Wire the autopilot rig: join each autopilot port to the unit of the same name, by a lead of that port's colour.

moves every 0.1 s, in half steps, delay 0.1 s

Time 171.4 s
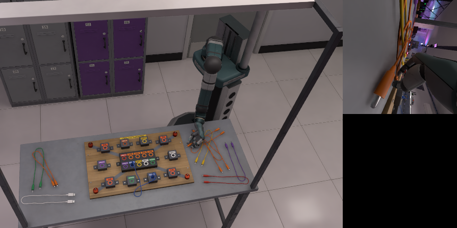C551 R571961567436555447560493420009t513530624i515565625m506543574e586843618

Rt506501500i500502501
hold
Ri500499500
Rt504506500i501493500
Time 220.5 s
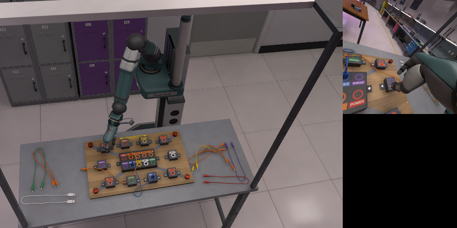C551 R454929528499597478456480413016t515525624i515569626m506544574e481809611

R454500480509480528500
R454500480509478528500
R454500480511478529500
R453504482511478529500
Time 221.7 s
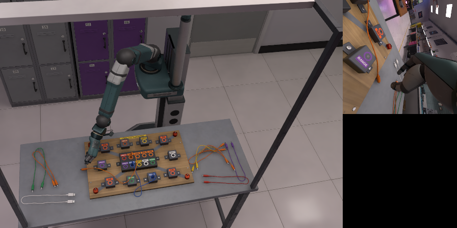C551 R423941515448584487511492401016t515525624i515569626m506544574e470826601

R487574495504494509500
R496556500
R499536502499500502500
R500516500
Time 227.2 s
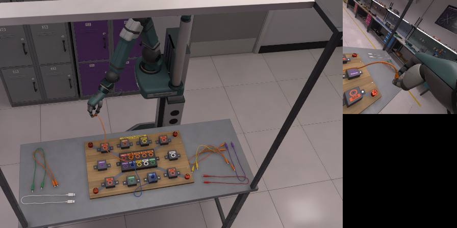C551 R430905566492594467426472439001t516535624i516559625m507544564e485792644

R525554477475518476500
R531562467476516474500
R536572454477512472500
R540580444477510472500
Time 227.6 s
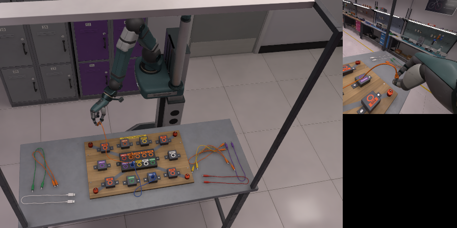C551 R436916560504587451415478453001t516535624i516559625m507544564e478797633

R541584443477508475500t500505499i501494498m500500501
R534582450481506477500t500506499i501493498m500501500
R517576466487506486500t500508498i501492497m500501499
R503566483t501509497i502491497
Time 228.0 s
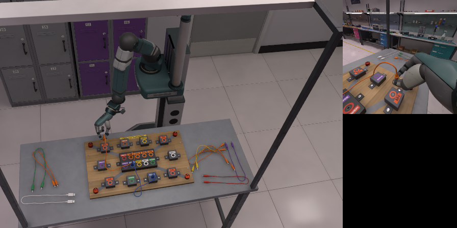C551 R444933548515577439409487461001t515535624i516558625m507545565e472811614

R496550495498502499500t501508498i501492498m500500499
R497530498t501504499i501496499
R497514501
Rm500500501
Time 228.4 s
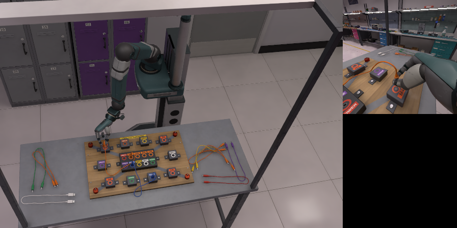C551 R443943546516576437408488462001t515535624i516558625m507545563e468821606

hold
hold
hold
R500476500
R498452499
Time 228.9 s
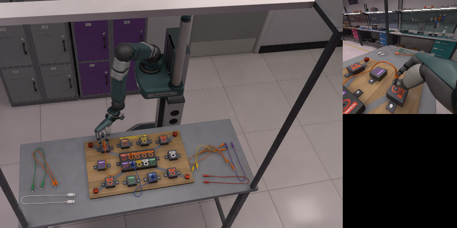C551 R443943547516576437408488462002t515535624i516558625m507545564e467822606

R489434496500504496500
R474434489502508492500
R442462476504512489500
R417498468505516487500
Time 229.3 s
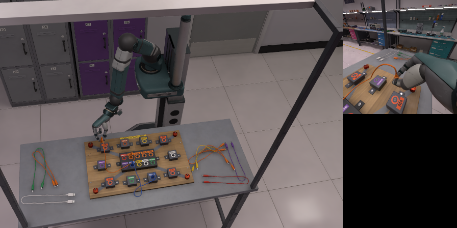C551 R439930545516576437407491465002t515535624i516558625m507545564e471812613

R403518464504518489500
R399520466503516490500t501506498i501494498
R399516471503514495500t501508498i501493498
R400514476501512498500t501509497i501492497m500500499
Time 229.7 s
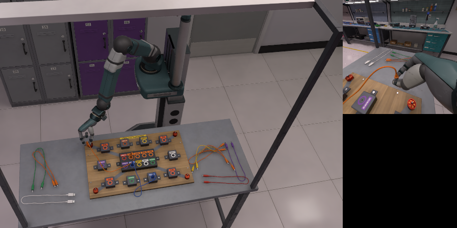C551 R420933537515577438403500477001t515535624i517558625m507545564e465816613

R414506492500510500500t501510497i501491497
R445496507499508502500t501511496i501489496
R503482527499502502500t501510497i501491497
R556474542499496502500t501506498i500495498m500500499
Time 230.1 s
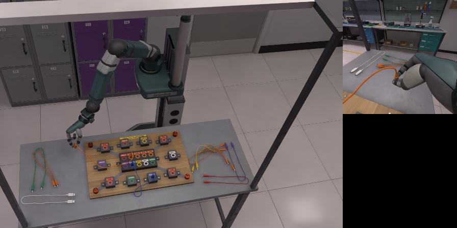C551 R405934535511577437401501483001t515536624i516558625m507545563e458821612

R588478544500492500500t501504499i501496499m499500500
R598488539500490500500t501506498i501495498m500500501
R604498528500488500500t501507498i501493498
R606506518500486500500t501508497i501492497m500500499
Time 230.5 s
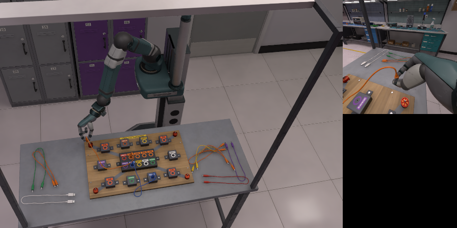C551 R423930544514577438403500477001t515535624i516558625m506545564e465813616

R601518513501484498500t501510497i501490497m500500499
R588528508501486498500t502511496i502489496
R556544503500490500500t501509497i501491497
R522554499500496500500t501505499i501495499
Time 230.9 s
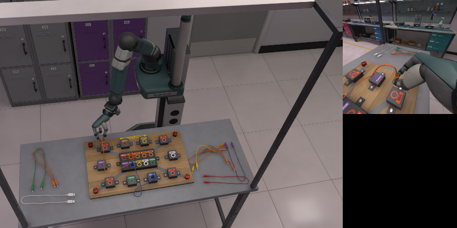C551 R442934547521577440405500468001t515536624i516558625m507545563e471811614

R502546497t501504499i501496499m500500501
R498530496
Rm500500502
R500504500
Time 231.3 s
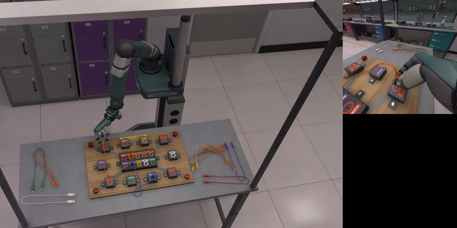C551 R443943547521577440406500467001t516535624i516558625m507545564e469818608

hold
hold
R503504502497500501500t500505498
R507510504t500506498i500495498
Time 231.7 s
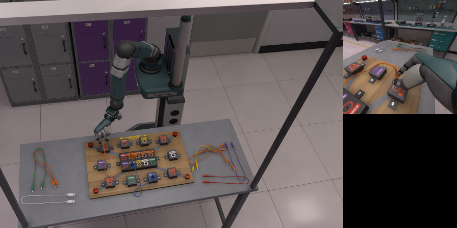C551 R443943547521577440406500467001t516535624i516558625m507545565e468819608

R507514504496500502500i500494498m500500499
R507512504496500502500
R505510503496500502500
R502506501
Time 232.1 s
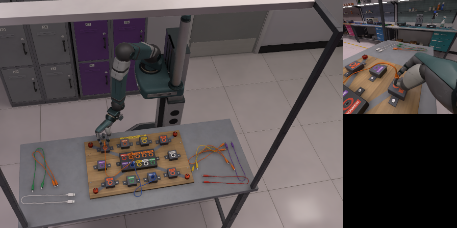C551 R444945548521576438406498467001t515535624i516558625m507545564e468821606

R500506500
R500506500
R502504501
hold
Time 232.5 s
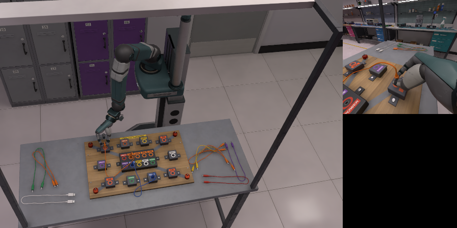C551 R444946547520575437406497467001t515535624i516558625m507545564e467823605

R501502503t501508498i501493498m500500499
R497502501t501509497i501491497
Rt501511497i502490497
R499504497t501512497i502488496
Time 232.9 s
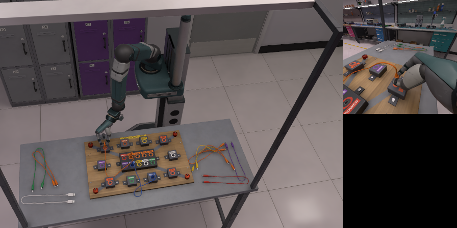C551 R444947548520575437406497467001t516536624i516558625m507545563e467823605

R502504497t501513496i503487495
R504504498t500514495i502486494
R503502502
R501502505
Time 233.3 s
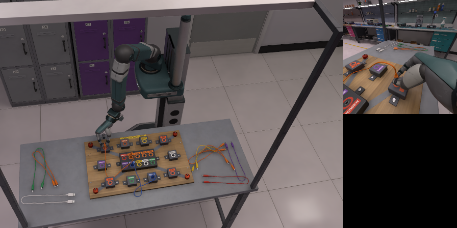C551 R445947547520575437406497466000t516536624i516558625m507545563e467823604

R500504504
R500506500
R498506499
hold
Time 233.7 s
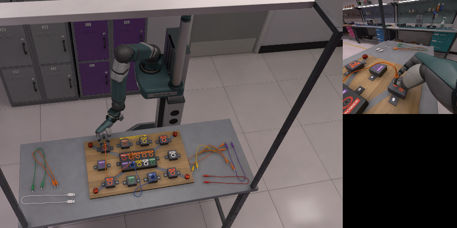C551 R444947547520575437406497467000t516536624i516558624m507545563e467823604

hold
hold
R500504500t500515495i503486495
R500502500i503485495
R501502498
